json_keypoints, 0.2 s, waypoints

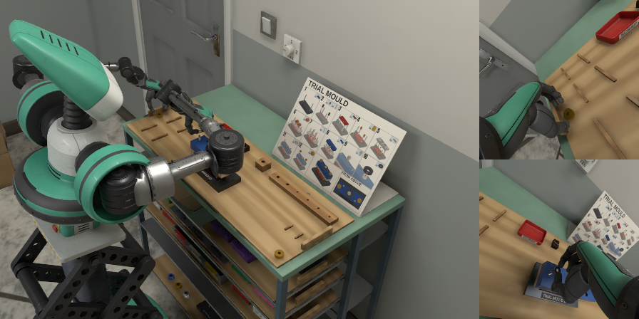R 470 70 133, 0 0 -100, 98 -17 0, 3, tips 17 33 107, 19 58 108, 6 44 66, -10 42 59, -22 41 53. L 504 418 53, 0 0 -100, -100 10 0, 37, tips 15 -21 124, 24 -73 125, 6 -73 125, -10 -40 66, -21 -39 59. Base. Camera -306 -1141 1121, 49 63 -61, 79 -61 0
{"right": {"points": [469.8, 70.4, 253.5, 458.7, 71.9, 133.4, 481.5, 67.9, 133.5], "thumb": [17.2, 33.1, 106.8], "index": [18.6, 58.1, 107.5], "middle": [6.4, 44.4, 65.8], "ring": [-10.2, 41.8, 58.8], "little": [-21.9, 40.9, 53.2]}, "left": {"points": [504.2, 418.3, 173.0, 475.1, 420.9, 53.2, 532.4, 415.3, 52.9], "thumb": [15.2, -20.8, 124.5], "index": [23.8, -73.4, 125.5], "middle": [6.2, -73.2, 125.4], "ring": [-9.9, -40.5, 66.2], "little": [-20.9, -39.5, 59.1]}, "base": [0.0, 0.0, 0.000]}

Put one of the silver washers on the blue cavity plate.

{"right": {"points": [468.1, 71.3, 253.1, 458.2, 72.8, 133.1, 477.9, 69.3, 133.1], "thumb": [17.0, 36.6, 105.1], "index": [18.7, 56.1, 106.6], "middle": [6.4, 44.0, 66.7], "ring": [-10.2, 41.3, 59.9], "little": [-20.7, 39.9, 54.5]}, "left": {"points": [504.1, 417.1, 173.5, 475.2, 419.9, 53.6, 532.2, 414.4, 53.4], "thumb": [15.3, -20.5, 124.5], "index": [23.2, -72.2, 125.4], "middle": [6.2, -72.2, 125.1], "ring": [-10.0, -40.5, 66.6], "little": [-21.4, -38.8, 58.2]}, "base": [-0.1, -0.2, 0.000]}
